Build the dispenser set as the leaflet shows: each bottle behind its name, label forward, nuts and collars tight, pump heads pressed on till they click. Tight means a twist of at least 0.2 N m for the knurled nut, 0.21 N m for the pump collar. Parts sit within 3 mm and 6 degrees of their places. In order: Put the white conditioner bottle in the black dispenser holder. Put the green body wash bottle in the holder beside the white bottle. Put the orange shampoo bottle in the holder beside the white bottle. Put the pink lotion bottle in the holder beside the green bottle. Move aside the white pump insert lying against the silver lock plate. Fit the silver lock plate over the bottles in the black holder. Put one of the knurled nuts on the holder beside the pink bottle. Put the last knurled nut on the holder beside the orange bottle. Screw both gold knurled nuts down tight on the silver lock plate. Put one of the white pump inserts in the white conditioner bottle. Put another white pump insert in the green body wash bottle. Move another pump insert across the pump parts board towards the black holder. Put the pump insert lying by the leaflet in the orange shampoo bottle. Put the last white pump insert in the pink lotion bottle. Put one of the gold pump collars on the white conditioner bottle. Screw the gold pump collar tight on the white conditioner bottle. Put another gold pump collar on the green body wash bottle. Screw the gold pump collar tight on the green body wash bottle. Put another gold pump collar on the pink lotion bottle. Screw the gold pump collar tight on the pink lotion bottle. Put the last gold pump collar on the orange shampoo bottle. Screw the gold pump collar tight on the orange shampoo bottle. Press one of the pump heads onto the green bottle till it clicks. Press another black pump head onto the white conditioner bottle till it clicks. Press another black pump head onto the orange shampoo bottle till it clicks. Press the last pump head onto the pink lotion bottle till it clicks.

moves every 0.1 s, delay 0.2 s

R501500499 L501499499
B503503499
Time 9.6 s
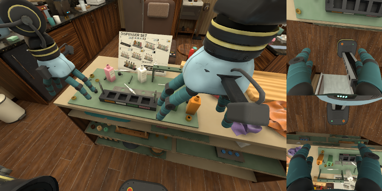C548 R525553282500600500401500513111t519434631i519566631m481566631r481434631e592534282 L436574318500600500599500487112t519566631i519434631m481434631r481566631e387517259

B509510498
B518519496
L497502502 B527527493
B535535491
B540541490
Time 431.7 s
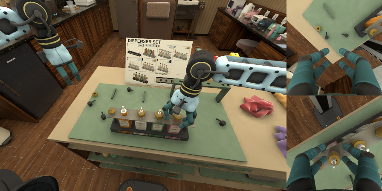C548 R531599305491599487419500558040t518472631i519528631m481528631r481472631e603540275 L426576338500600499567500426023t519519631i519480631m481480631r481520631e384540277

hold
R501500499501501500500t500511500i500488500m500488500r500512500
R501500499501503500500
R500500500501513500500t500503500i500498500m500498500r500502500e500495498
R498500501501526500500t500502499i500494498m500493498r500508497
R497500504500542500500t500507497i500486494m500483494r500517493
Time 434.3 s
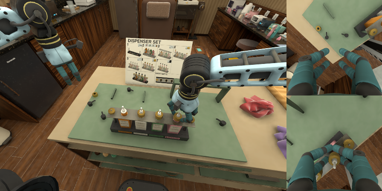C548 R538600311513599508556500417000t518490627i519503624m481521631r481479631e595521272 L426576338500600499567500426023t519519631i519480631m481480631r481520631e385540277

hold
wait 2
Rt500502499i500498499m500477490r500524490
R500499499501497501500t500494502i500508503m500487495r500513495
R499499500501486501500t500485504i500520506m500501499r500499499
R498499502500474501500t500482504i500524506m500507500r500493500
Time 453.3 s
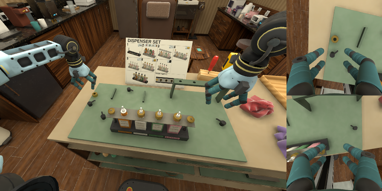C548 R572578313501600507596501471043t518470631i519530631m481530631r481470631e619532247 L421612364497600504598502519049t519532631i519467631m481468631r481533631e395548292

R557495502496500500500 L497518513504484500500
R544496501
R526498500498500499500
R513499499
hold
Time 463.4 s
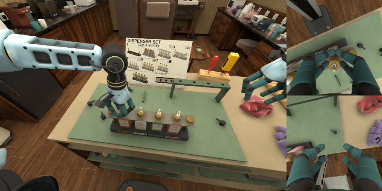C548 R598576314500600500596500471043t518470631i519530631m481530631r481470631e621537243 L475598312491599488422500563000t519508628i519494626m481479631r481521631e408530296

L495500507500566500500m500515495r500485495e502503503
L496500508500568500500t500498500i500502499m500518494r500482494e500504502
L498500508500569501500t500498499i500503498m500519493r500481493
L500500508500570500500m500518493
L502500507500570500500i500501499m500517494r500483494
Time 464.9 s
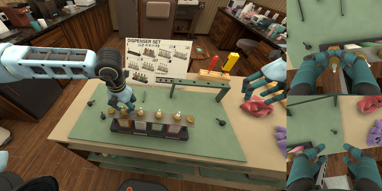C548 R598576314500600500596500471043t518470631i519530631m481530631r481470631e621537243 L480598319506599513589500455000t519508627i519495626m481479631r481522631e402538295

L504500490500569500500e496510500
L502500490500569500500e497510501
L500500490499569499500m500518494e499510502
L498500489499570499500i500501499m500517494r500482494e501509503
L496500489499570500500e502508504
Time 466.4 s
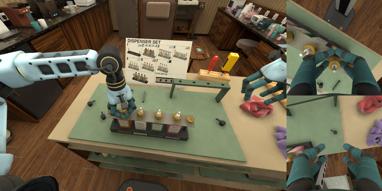C548 R598576314500600500596500471043t518470631i519530631m481530631r481470631e621537243 L479599311506599486407500462000t519508628i519494626m481479631r481522631e402545298

L499499499t500499499i500502499m500517494r500483494
L499499500499499500500t500508501i500492502m500507497r500492497
L500498500499492500500t500517504i500481505m500496500r500503500
L501499501499480500500t500519503i500478504m500493500r500507500
L503499502500464500500i500484503m500493500r500507500
L504500504500449499500
L505499505500438499500m500498500r500502500e494495494
L504499507500433499500e493492493
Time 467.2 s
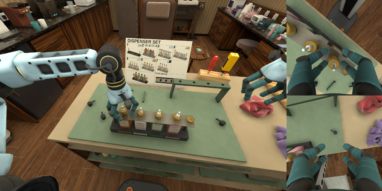C548 R598576314500600500596500471043t518470631i519530631m481530631r481470631e621537243 L480599312509599487421499438038t519528631i519474631m481472631r481528631e401545297

L502499508500431500500e496492495
L500499508500431499500e497492495
L498500508501431499500e500493497
L497499508501431500500e500490498
L495499507500431500500e504490500
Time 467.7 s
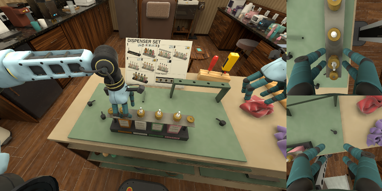C548 R598576314500600500596500471043t518470631i519530631m481530631r481470631e621537243 L482598316516599501508499400041t519529631i519472631m481471631r481529631e399542294

L494499506500431500500e504490501
L492500505500431499500e508491502
L491500503501431500500e509490503
L490500502501431500500e510490504
L490499500501431500500e511490504
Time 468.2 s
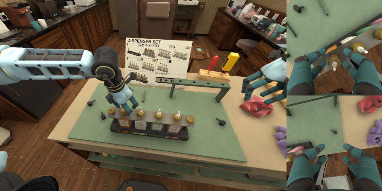C548 R598576314500600500596500471043t518470631i519530631m481530631r481470631e621537243 L479598319506599514593500464041t519529631i519472631m481471631r481529631e401537295

L490499498500431500500e512492505
L491499496500431500500e512491504
L491500494500431500500e512492504
L492500492500431500500e510492503
L494499491500431500500e510493503
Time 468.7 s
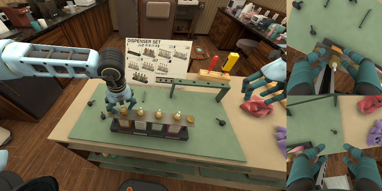C548 R598576314500600500596500471043t518470631i519530631m481530631r481470631e621537243 L475598319492599513585500552041t519529631i519472631m481471631r481529631e406534296

L495500490500430500500e509495503
L497500490500431501500e507495502
L499499490500431500500e505495501
L501499490500431500500e503496500
L503499491500431500500e501496499
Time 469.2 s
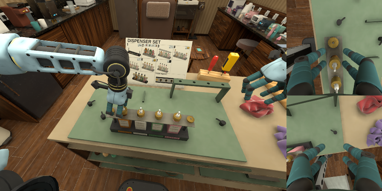C548 R598576314500600500596500471043t518470631i519530631m481530631r481470631e621537243 L473598315484599500500500600041t519529631i519472631m481471631r481529631e408531297

L505500491499431500500e500496498
L506500493499431500500e498496497
L507500494500431499500e496495495
L508500496500431500500
L508499497500436500500e496492493
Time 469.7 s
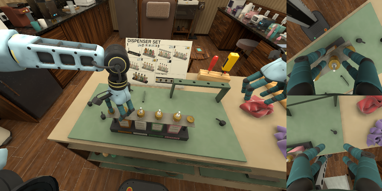C548 R598576314500600500596500471043t518470631i519530631m481530631r481470631e621537243 L475598311492599486414500552041t519529631i519472631m481471631r481529631e408529296

L507500497499447500500e510466484
L504499499500462499500e519452478
L501499501501478499500e517460481
hold
L499499500
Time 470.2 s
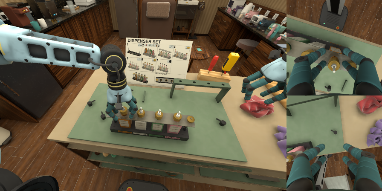C548 R598576314500600500596500471043t518470631i519530631m481530631r481470631e622537243 L479599310504599484403500475041t519529631i519472631m481471631r481529631e412516289

L499499500500500500500
L499500499
Lt500495500i500506500m500506500r500494500
L499500498500501500500t500489500i500512500m500512500r500488500
L499500499500504500500t500489500m500512500r500488500
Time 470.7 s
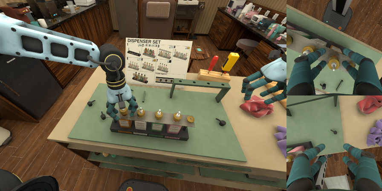C548 R598576314500600500596500471043t518470631i519530631m481530631r481470631e622537243 L479598311505599485405500470041t519529631i519472631m481471631r481529631e412515288

L497500499500515500500t500498500i500505499m500505499r500495499
L495500499500528500500t500496498i500510496m500512496r500488496
L493500499500544500500t500490496i500518492m500521491r500479491
L491500500500557500500t500486494i500521489m500526488r500474488
L491500502500565500500i500515492
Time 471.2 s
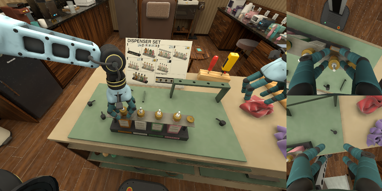C548 R598576314500600500596500471043t518470631i519530631m481530631r481470631e621537243 L478598311501599484400500491016t519518630i519486629m481478631r481521631e412517290

L491500503500568500500t500496498i500506497
L492500505500569500500e502507507
L493500506500569501500
L495500507501569501500t500497499
L496500508501569500500
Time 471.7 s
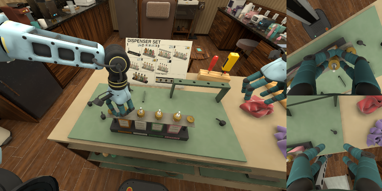C548 R598576314500600500596500471043t518470631i519530631m481530631r481470631e621537243 L474599313487599491443500582000t519510626i519497624m481479631r481521631e412521293

L498500508500569500500
L500500508500569500500e494507501
L502500508500569500500e493507500
L504499507501569500500m500525489e491508499
L505499506501569500500e488509498
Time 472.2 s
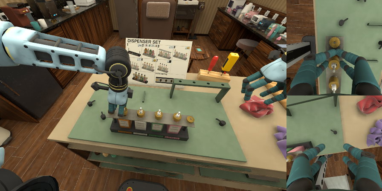C548 R598576314500600500596500471043t518470631i519530631m481530631r481470631e621537243 L474599317485599505531500595000t519510627i519498624m481479631r481521631e410524294

L506500505501569500500e488510498
L507500503500569500500e488511498
L508500501500570500500e489513499
L509500499500570500500e488513499
L508500497500569500500e488514499
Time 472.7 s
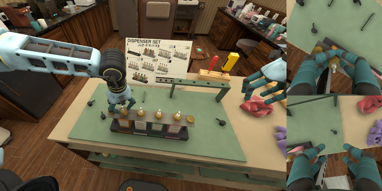C548 R598576314500600500596500471043t518470631i519530631m481530631r481470631e621537243 L477599320496599515597500523000t519510627i519498624m481479631r481521631e405528293

L508499496500569500500e489514499
L507500494500569499500e490514499
L506500493500569499500e492513500
L504500491500569499500e494512501
L502500490500569500500
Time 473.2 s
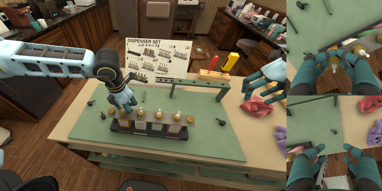C548 R598576314500600500596500471043t518470631i519530631m481530631r481470631e621537243 L481599318511599511570500429000t519510627i519498624m481479631r481521631e401534293

L501500490500570500500
L499500490500570500500
L497500490500570500500e502509505
L495500490500569500500e505507506
L494500491500567500500e506505506
